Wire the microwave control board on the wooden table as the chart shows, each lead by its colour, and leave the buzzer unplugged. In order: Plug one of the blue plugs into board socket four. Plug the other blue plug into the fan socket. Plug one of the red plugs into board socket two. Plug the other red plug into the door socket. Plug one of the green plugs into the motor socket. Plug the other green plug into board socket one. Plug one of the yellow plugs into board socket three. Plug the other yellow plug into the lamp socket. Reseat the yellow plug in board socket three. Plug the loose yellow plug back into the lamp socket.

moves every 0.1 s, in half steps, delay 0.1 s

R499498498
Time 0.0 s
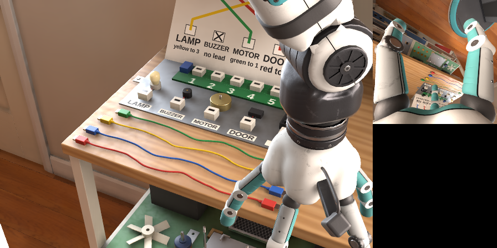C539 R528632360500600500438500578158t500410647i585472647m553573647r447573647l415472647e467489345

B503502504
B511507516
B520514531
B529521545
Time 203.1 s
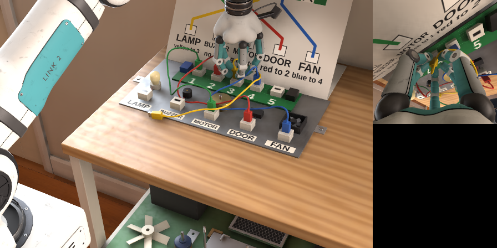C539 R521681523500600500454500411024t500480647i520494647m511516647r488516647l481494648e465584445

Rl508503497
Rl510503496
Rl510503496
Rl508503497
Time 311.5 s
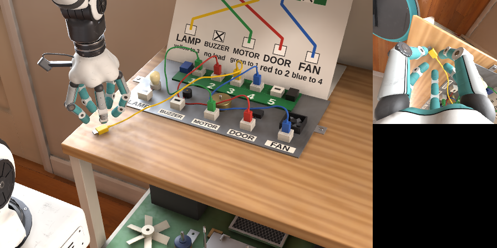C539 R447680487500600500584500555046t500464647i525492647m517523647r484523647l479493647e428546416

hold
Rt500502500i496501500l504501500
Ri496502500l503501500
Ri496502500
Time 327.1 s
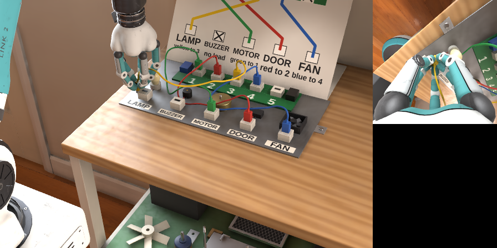C539 R465681516500600500588500452008t500488648i516496650m507510647r494510647l485496650e438560437

hold
R501492497
R499484498
R499476498500494500500
R501474497500482500500
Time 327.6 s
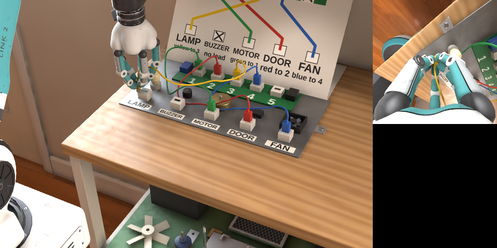C539 R465680516500600500588500452008t500489648i516496650m506511647r494510647l484496650e437560436

R504480498500462500500
R506486495500444500500
R505492493500424500500
R505496493500408500500
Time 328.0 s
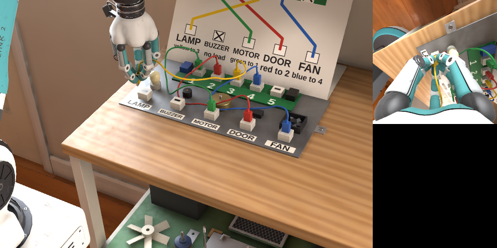C539 R466676516500600500599499485008t500489648i516496650m506511647r494510647l484496650e437558434

R508498494500402500500
R508498494500404500500
R506498495500410500500
R506498495501418502500
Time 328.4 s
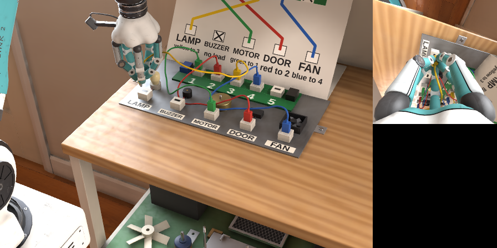C539 R467675515501600500584499555008t500489648i516496650m506511647r494510647l484496650e437558434

R506500495499432503500
R504502496496448502500
R503502496498470501500
hold
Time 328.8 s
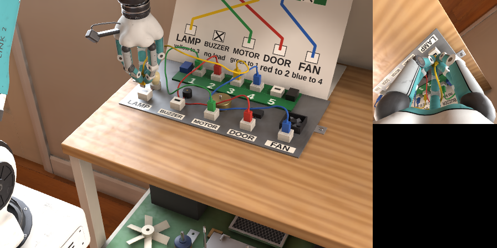C539 R468676514499600499550501587008t500489648i516496650m506511647r494510647l484496650e438558434

hold
hold
R500500496512498494500
R502502495521494489500
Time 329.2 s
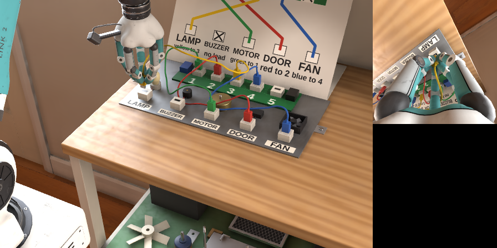C539 R468676514499600499548501588008t500489648i516496650m506511647r494510647l484496650e438558434

R501504493516496492500
R500506496
R502504499
hold
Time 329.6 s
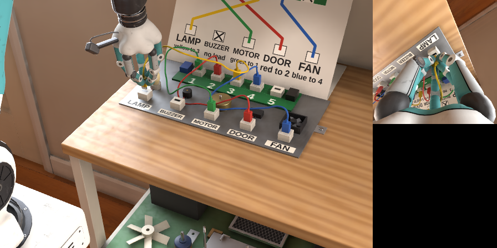C539 R468677514505599510546489588008t500489648i516496650m506511647r494510647l484496650e437555430

R501498497
hold
hold
R501500497
R501504497
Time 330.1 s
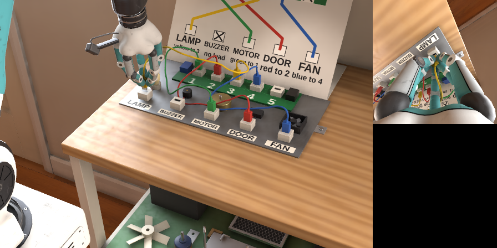C539 R468678514505599510546489588008t500489648i516496650m506511647r494510647l484496650e437555431

R501506497
R501504497
R501504497
R500508496
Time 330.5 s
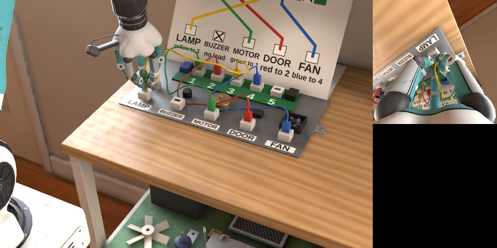C539 R468679514505599510546489588008t500489648i516496650m506511647r494510647l484496650e437556431

hold
hold
hold
R499508498
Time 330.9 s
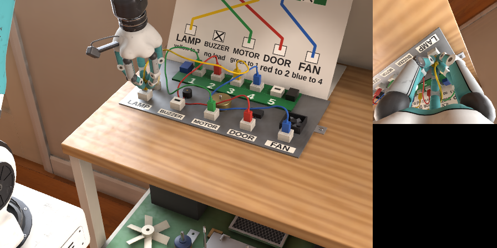C539 R468679514505599510546489588008t500489648i516496650m506511647r494510647l484496650e437556431

R498514496
R500518496
R500518496
R500516496
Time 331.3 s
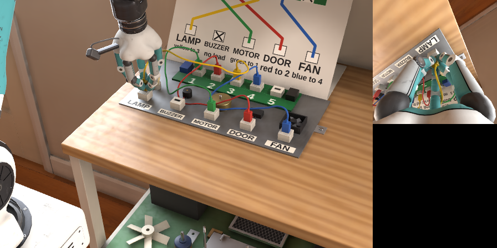C539 R468681514505599510546489588008t500490647i516496650m506512647r494511647l484496650e437556432

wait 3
R501510497
R501512497
hold
R501510497
R501502497
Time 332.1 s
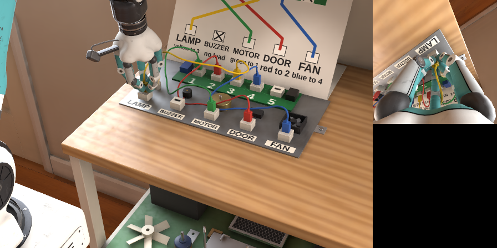C539 R468682514505599510546489588008t500490647i516496650m506512647r494511647l484496650e437557433

R500492496
hold
R501494497
hold
hold
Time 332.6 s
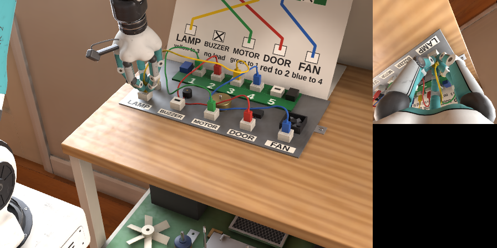C539 R468681514505599509546490588008t500490648i516496650m506512648r494512647l484496650e437556432

Rt500491499i506497500m504506500r496506500l494497500
hold
Rt500491499i506497500l494497500
Rt500490499i502498499m505505500r496505500l497498499
Rt500490499i500500498m505505500r495505500l499499498
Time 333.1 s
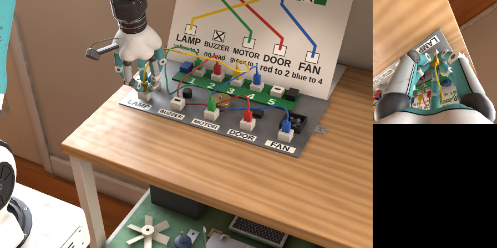C539 R468681514505599510546489588022t500481646i521494649m510517648r490516647l479494650e437556432

Rt500487501i498500498m505504500r495505500l501500498
Rm503503500l502501498
Ri499500499m502501499
Rt500498500
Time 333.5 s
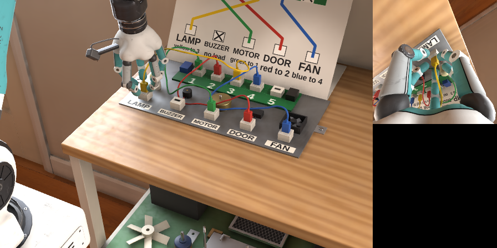C539 R468681514505599510546489588041t500467647i519494647m515521647r485522647l481494647e437556432

Rr499500500
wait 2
R499488498496500502500
R499480498493500504500
R502474499493508504500
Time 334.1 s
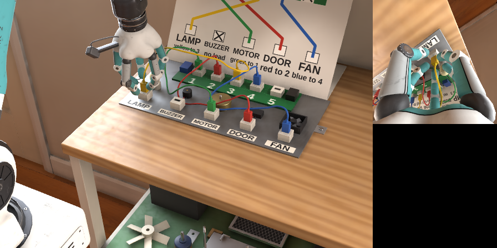C539 R468679514504600508546491588041t500467647i519494647m515521646r485521647l481494647e437556432

R502474499493518504500
R501478497492540506500
R502484499494562505500
R502490499497576504500
